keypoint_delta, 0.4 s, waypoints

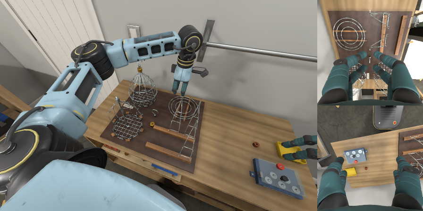R 403 315 74, 0 100 0, -87 0 50, 112, tips 19 -66 131, 19 66 131, -19 66 131, -19 -66 131. L 98 371 400, 0 100 0, -35 0 -94, 14, tips 19 15 131, 19 -15 131, -19 -15 131, -19 15 131. Base. Head 30 50. Camera 664, 0 77 64, 100 0 0

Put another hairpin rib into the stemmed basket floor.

R500500500 L501534500501500505498500496t500500500i500500500m500501500r500500500 B500500500
